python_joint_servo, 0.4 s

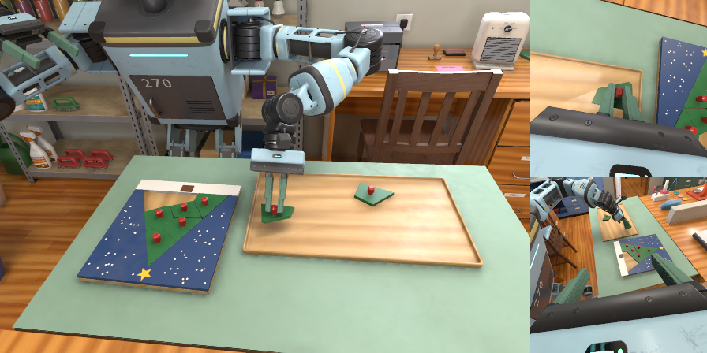R joints 94 40 -18 121 -73 88 -10, 412 -129 343, 15 85 -51, 99 -10 13, 110. L joints 127 72 -106 115 -121 54 52, 571 368 73, 63 -3 -77, -5 -100 0, 15. Torso joints 395. Base. Camera 1134 441 593, -78 -13 -61, -13 99 -4
right.servo_j([1.642, 0.690, -0.314, 2.115, -1.274, 1.528, -0.170])
right.gripper.move(0.110)
left.servo_j([2.214, 1.258, -1.858, 2.012, -2.115, 0.936, 0.905])
left.gripper.move(0.015)
torso.move(0.395)
base.move(0.000, 0.000, 0.000)

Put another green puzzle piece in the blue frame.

right.servo_j([1.641, 0.690, -0.313, 2.115, -1.273, 1.528, -0.171])
left.servo_j([2.228, 1.239, -1.836, 2.050, -2.114, 0.987, 0.944])
left.gripper.move(0.000)
